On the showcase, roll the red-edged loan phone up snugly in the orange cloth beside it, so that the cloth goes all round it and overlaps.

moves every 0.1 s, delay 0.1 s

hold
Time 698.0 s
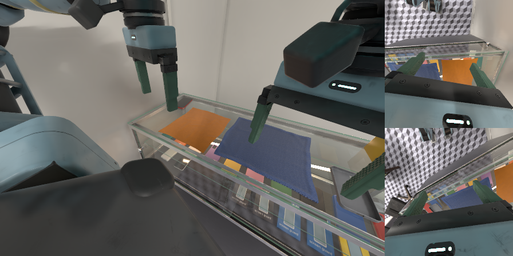C537 R536538281500600499435500576110e583506224 L481531320500600500436500577110e405493316

Re501505503
Re502513508
Re503520511
Re502521512
hold
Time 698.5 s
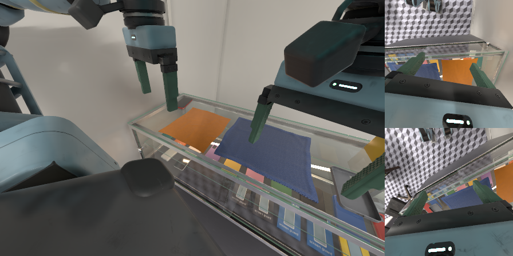C537 R536538281500600500435500576110e584511227 L481531320500600500436500577110e405493316

hold
hold
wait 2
B501500501
B509502509
B522504522
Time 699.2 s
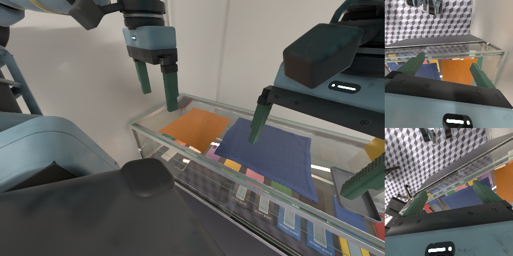C537 R536538281500600500435500576110e584514229 L481531320500600500436500577110e405493316

B536507536
B548510546
B555512554
B557513557
B556513555
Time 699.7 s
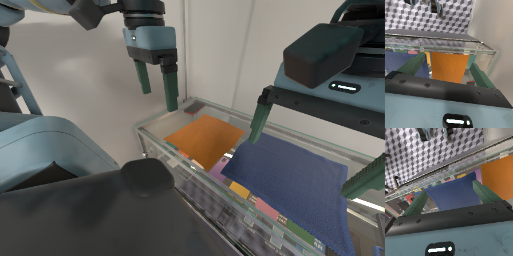C537 R536538281500600500435500576110e582514224 L481531320500600500436500577110e405493315

B550511549
B540509541
B527506529
R497499497 B513502514
hold
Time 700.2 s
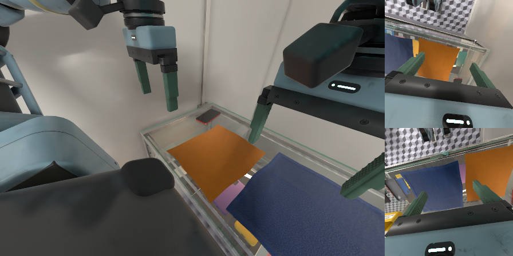C537 R536539281499600499435500576110e583513227 L481531320500600499436501577110e405493315

hold
hold
hold
hold
hold
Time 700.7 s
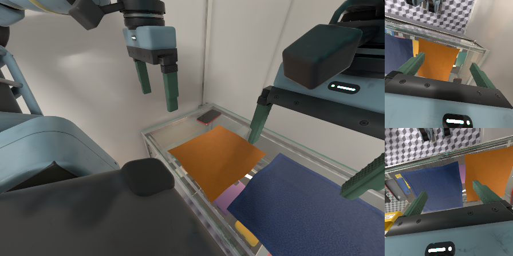C537 R536538281500600500435500576110e584514229 L481531320500600500436500577110e405493315

hold
hold
hold
R500505499502507502493e506494490 L517502516500485500500
R499511497504515504485e511488481 L535504531500469500500
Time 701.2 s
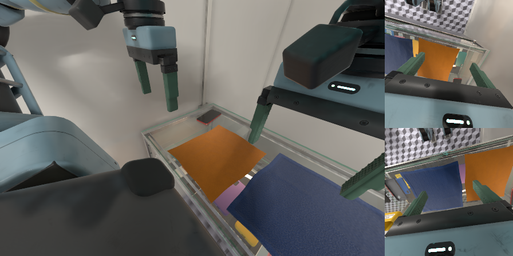C537 R536539281499600500436500577110e584514229 L482531321500600500434500575110e405493316

R500513496505518505500e511483477 L541505536500464500500e540477503
R500513496505518505493e511488479 L539506536500464500500e539490515
R499512497505518505500e512498484 L535508537501463500500e537501523
R498512498504517506493e512504488 L533509537501463499497e535507525
R498513497504517507500 L531510536501463499500e532511524
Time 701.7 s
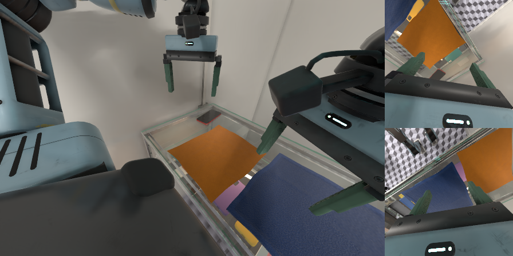C537 R535546279492599510466488593082e590508219 L502535340499600500402499518110e425485321

R499513496504517507492 L529511535500463499497e531511522
R499512496503517507500 L527513535500464500500e530511519
R499512497503517507493 L524514535501464500500e529511516
R499513497502517507500 L521516535501464500500e527514515
R499512496502517508493 L520516534501464499500e525516515
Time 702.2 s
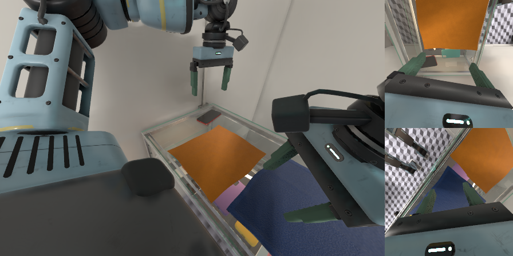C537 R535553278484597520500480598066e596511212 L517542359499600500413499451106e442491332

R498512496503517509500 L518517533501464499497e523518515
R498512497502517509492 L515518533500464499500e523516512
R499512497501516509500 L512520533500464500500e522518511
R499512497501516509493 L510521533500464500500e522517509
R499512496502516509500 L508523533501464500500e521518509
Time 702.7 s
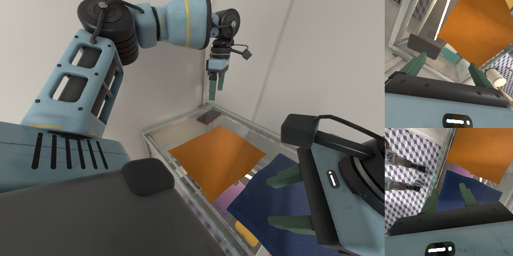C537 R534559276477593529534479592045e601515206 L525553377500600499464499407103e456500339

R499512496501516510493 L507523532501464500500e520521509
R499512496501516511500 L504524531500464500500
R499512497501516511492 L502526532500464500497
R499512496500515510500 L500527532501464499500
R499512496500514510493 L497528530501465500500
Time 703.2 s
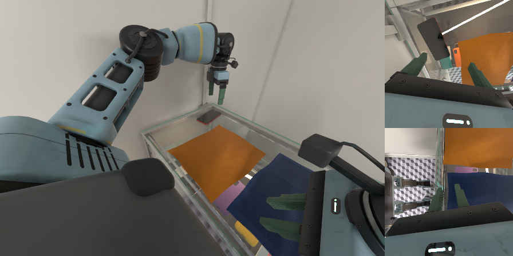C537 R533566274470587539563487576029e605520200 L527566395500600499532499405100e468511343

R499510497500513510500 L496525526501470500500
R499509498499511509500 L496521522501475500500e514526506
R499508498499509508500 L496518519501478500500e512530507
R500505498500506505500 L496513513500486500500e508522503
R500501499 L499505505500495500500e503509500
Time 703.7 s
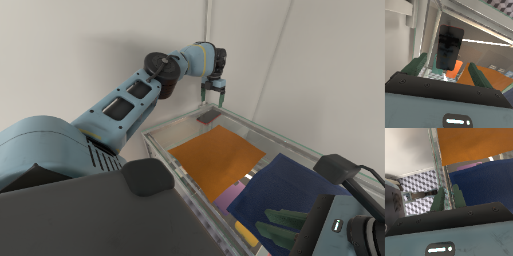C537 R533571272465582545579500561022e608524195 L524578407500600500574500433100e477525346

hold
hold
L499522497500501500496
L498543495
L497542496
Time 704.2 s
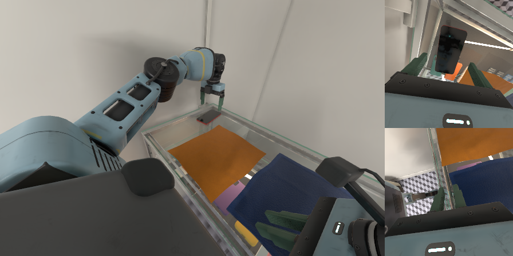C537 R533571272465582546580500560022e609525195 L524586407500600500575500434096e476528347

L499528498
L501520499
L501516500
L500509500
hold
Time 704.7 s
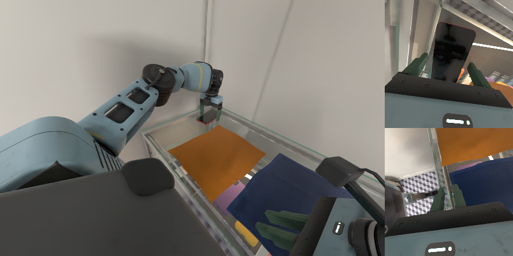C537 R533571272465582546580500560022e609525195 L524598406500600500575500434096e473532349

hold
L499503500499500500486
L499501500499500500460
L500500500500500500460
L500500500500500500460
hold
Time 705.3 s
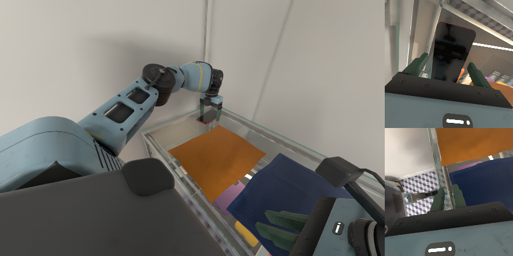C537 R533571272465582546580500560022e609525195 L524598406500600500575500434096e473532349

L500500500500500500460
L500500500500500500460
L500500500500500500490
L500500500500500500490
L500498500500500500490
L499485498
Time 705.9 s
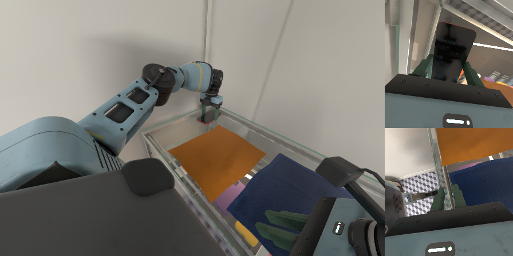C537 R533571272465582546580500560022e609525195 L524598406500600500575500434073e473532349

L499472494500499500500
L498475486500493500500
L497486478500487500500e477484502
L496495471500483500500e471486502
L496498468500482500500
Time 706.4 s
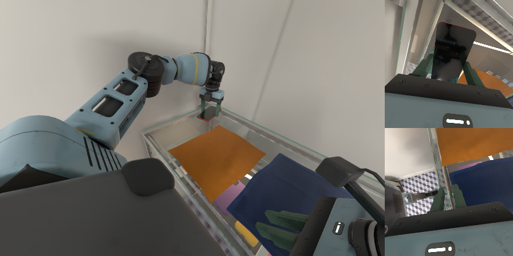C537 R533571272465582546580500560022e609525195 L523588399500600500583500444073e466525349

L496500467499482500500
L497500467499482500500
L496500467499482500500
L496499467500482500500
L496499467500481500500
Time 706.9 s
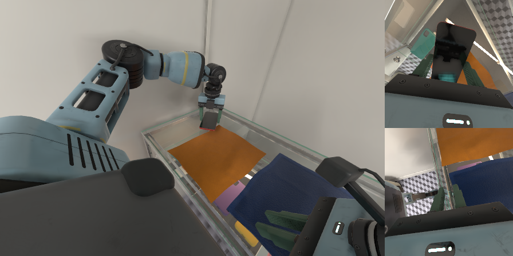C537 R533571272465582546580500560022e609525195 L521588381500600500597500475073e453518348

L496499467500481500500e487494498
L496500467499482500500
L497500467499482500500
L496500467499482500500
L496499467500482500500
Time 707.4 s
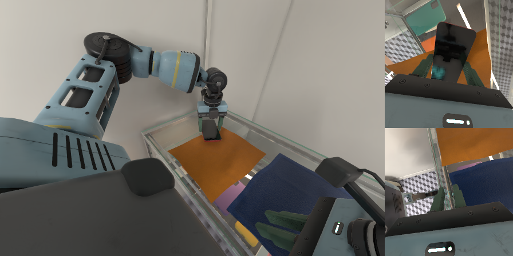C537 R533571272465582546580500560022e609525195 L519588363500600500600500510073e446514346

R500500500 L496499467500482501500
L497499467500482501500
L497500467500481500500
L497500467500481500500e498493496
L496499468500482500500
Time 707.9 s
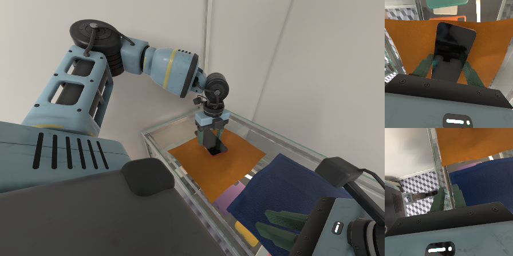C537 R533571272465582546580500560022e609525195 L517588344500600500590500543073e444508344

L496499470500483500500
L498499481499489500500
hold
hold
hold
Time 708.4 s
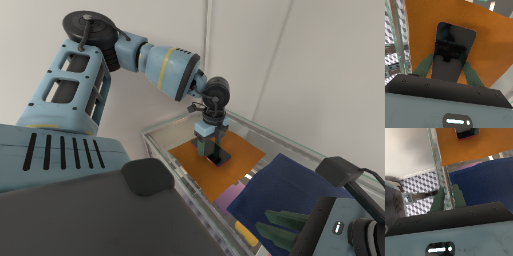C537 R533571272465582546580500560022e609525195 L516588334500600500580500560073e444505342

L503512502
L505523504500501500500
L504523504
L502515502
hold
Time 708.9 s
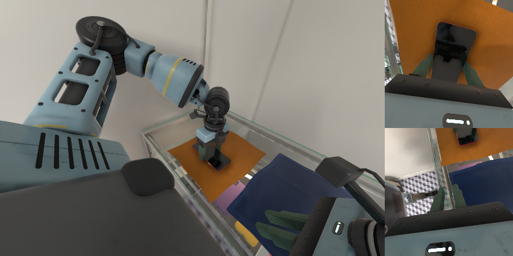C537 R533571272465582546580500560022e609525195 L518596335500600499580501559073e447507343

hold
L499502500500500500500
hold
hold
L499502500500500500512
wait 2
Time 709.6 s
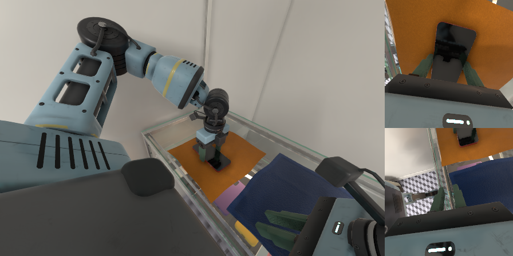C537 R533571272465582546580500560022e609525195 L518596336500600500580500559073e448508344

hold
R498501502 L498499500501500501496
R490507514 L494484501
R482514527e488499535 L488470502502500501490e479493495
R477516533 L472475504505500503480e470496495
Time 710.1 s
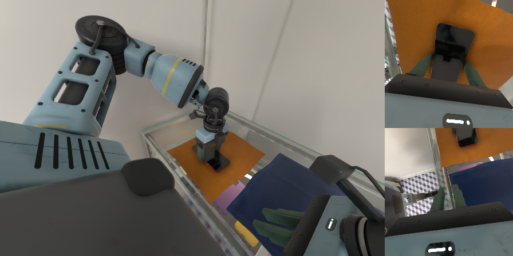C537 R531572275465582546580500560022e608525198 L516594336499600500580500559080e446506343

R476516534 L457488507507500506471
R476517533500501500500 L452496508508500507500
R477517533 L452498507509500507476
R477516533501501500500 L451498507509500507500
R479515530 L455498507508500506500
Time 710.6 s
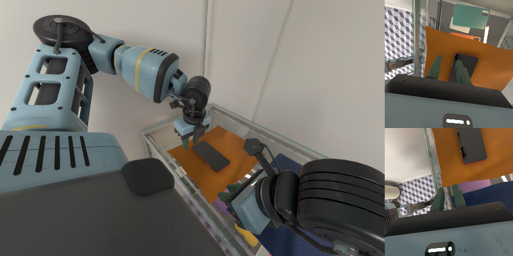C537 R518582293465582545580501560022e598528220 L496586339490599513580500559027e428507340

R487509518 L472499504505500504500
R496502506e494498506 L490500502
hold
hold
R500500500
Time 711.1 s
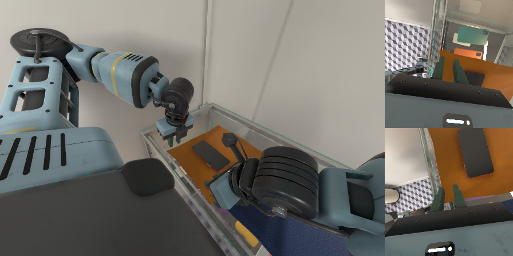C537 R512585301466582546580500559022e591530228 L483585341485597521580500559022e417512338

hold
hold
L500500500
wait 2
R498513496 L498515494505500503500
R497524492 L498529489509500506500
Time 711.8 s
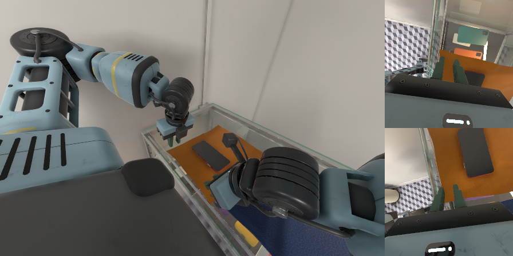C537 R513585301466582546580500559022e592530228 L483585341484597521580500559022e417512338

R499524493 L499529491506500505500
R501518497 L501520497
R499510500 L499511500
R499507500499500499500
hold
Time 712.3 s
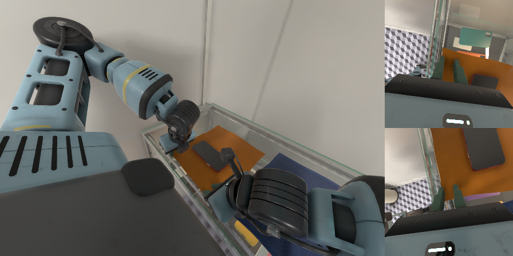C536 R512594299465581547581500559022e593536229 L483595338479593530581499559022e428508341

hold
R501505501499500499490 L500507501499500500490
R502504502499500499490 L501504502499500500490
R504503504499500499493 L502504503498500500492
R504503504499500499494 L502504503499500500494
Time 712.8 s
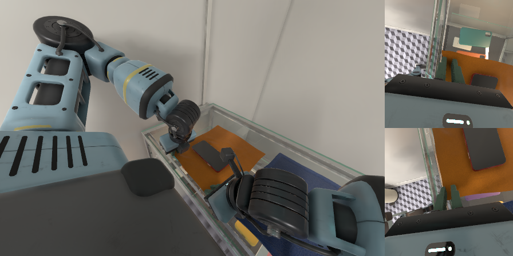C537 R512594299465581547580500559012e593535229 L483595338479593530581499559013e429507341

hold
R502503501499500499495 L500504502
hold
R501503501
hold
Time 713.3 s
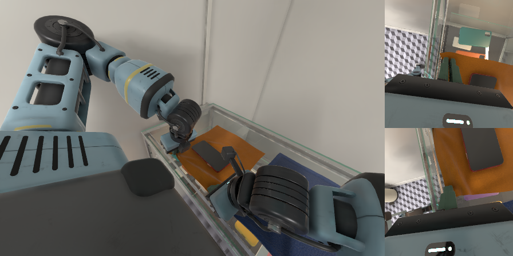C537 R513594299466582546580500560000e593535229 L484595339479593530581500559005e429507341

hold
hold
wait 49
R500503501499500500528
R500503501499500501500
hold
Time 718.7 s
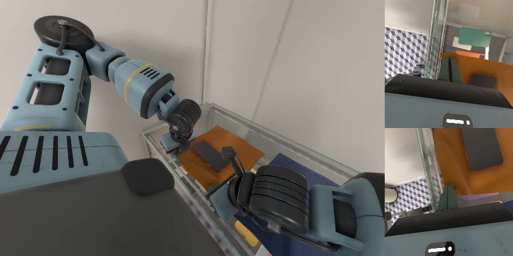C537 R513594299466582546580500559007e593535229 L484595339479593529581500559005e429507341

hold
L500504502499500500495
hold
L499504501
hold
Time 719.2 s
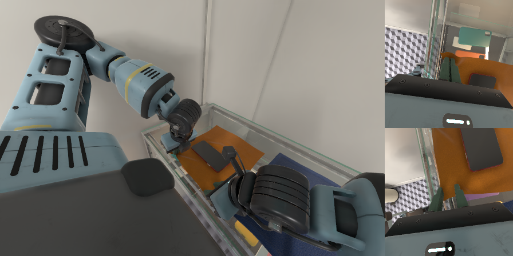C537 R513594299465582546580501559028e593536229 L484595339479593529581500559002e429507340

hold
R500503500499500500490
R501504501499500500490
R502504502500500499490
R502504502500500499491
R502504502
R502504502499500500495
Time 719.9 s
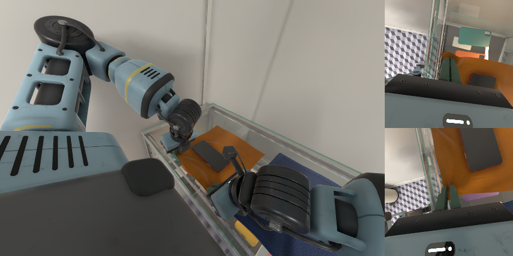C537 R513594300465581547580500560008e593536228 L484595339479593529581500559002e429507341

hold
hold
hold
hold
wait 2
R507492505 L506490506
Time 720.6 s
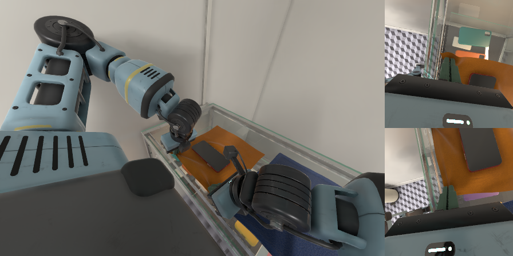C537 R514594300465581546580501560002e593536228 L484595339479593529581500559002e429507341

R513481510e500485496 L513476511
R517476513500500499500e501485495 L520471515e507489496
R520479514 L524476517
R523488516 L527486520
R525494518 L530494522
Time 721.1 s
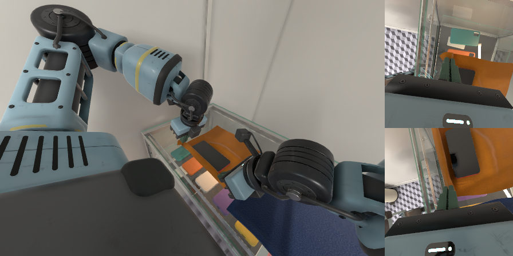C537 R522584306466582546580500560002e594532226 L493584346479593529581500559002e433503339

R523506517 L528508521
R520514514 L524517519
R513519509 L516523513
R507520505 L508523506
R502513502 L502515502
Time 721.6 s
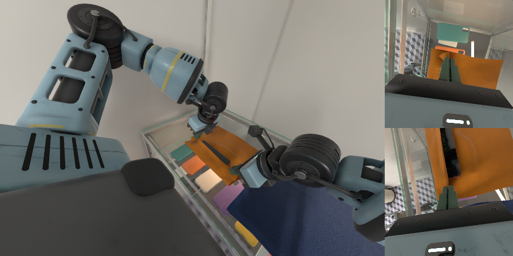C537 R532590313465582546580501560002e595537225 L505591355478593528581501559002e447503341

hold
R500500499
hold
hold
hold
R500500500500500499524 L500501500500500500524
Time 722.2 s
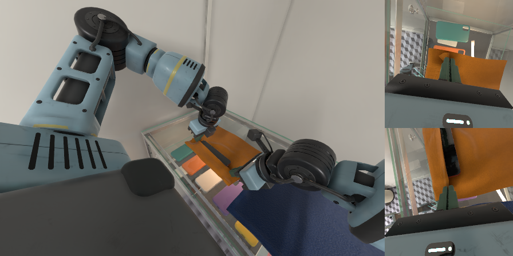C537 R532592313465582546580500560002e596539226 L506593355479593529581500559002e449504342

hold
hold
hold
hold
hold
R503491502 L503492503
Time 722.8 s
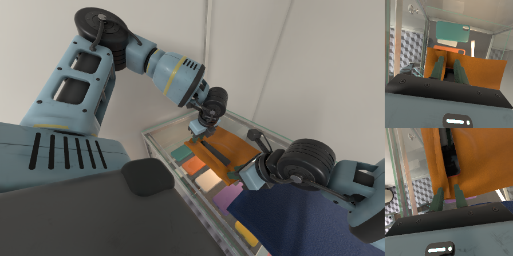C537 R532592313466582546580500560026e595539226 L506594355479593529581500559026e449504342

R507474506 L508478506
R516471512 L516474511e504498499
R527483519 L523482516e511508505
R535495525 L528492521e520513507
R537500527 L532497524e525516507
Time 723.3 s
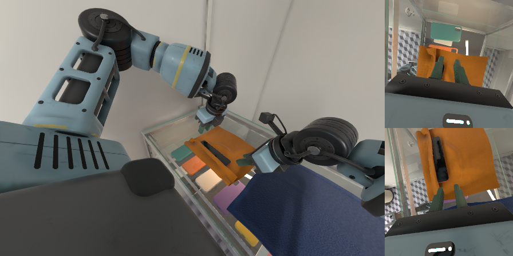C537 R541582320466582546580500560026e595537226 L514585361479593529581500559026e452504342

R536502526 L533499524e527521508
R536501525500501500500 L533500524e528524508
R536501525 L533500524e529525506
R536501526 L533501524e531522502
R528502520 L526501519e525513498
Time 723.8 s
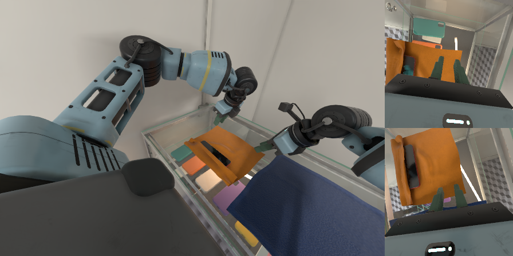C537 R561583334466582546580500559026e590542232 L531584374478594528580501559026e467515345

R513500510 L513500509501500499500e512504498
R503500502 Le501501500
hold
hold
hold
